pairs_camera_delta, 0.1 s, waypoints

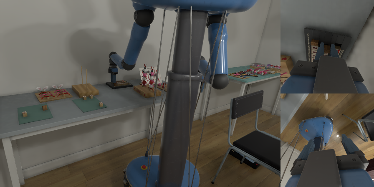R 412 -24 1379, -6 94 34, 100 3 10, 94. L -243 -113 1644, -5 94 33, -53 -31 79, 23. Base. Camera 512, 6 -94 -34

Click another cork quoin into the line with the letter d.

R: position x=+0 y=+0 z=+0 rotation rx=-0.1 ry=+0.0 rz=-0.1 | L: position x=+1 y=+11 z=+3 rotation rx=+0.2 ry=+0.1 rz=+0.2 grip=-9 | base forward=+0 left=+0 turn_left=+0.0
